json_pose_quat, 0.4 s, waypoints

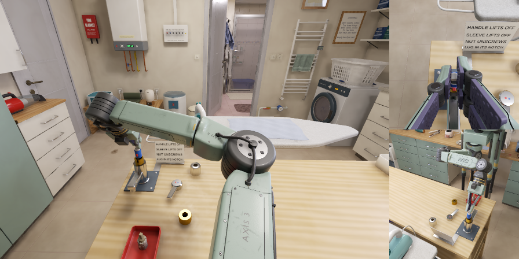R 826 235 196, 64 -1 -77, 0 -100 1, 7. Camera 248 2 546, 89 2 -45, 2 -100 0
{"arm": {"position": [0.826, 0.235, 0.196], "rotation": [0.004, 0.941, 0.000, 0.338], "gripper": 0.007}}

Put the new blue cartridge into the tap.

{"arm": {"position": [0.826, 0.235, 0.192], "rotation": [0.001, 0.941, 0.006, 0.340], "gripper": 0.000}}
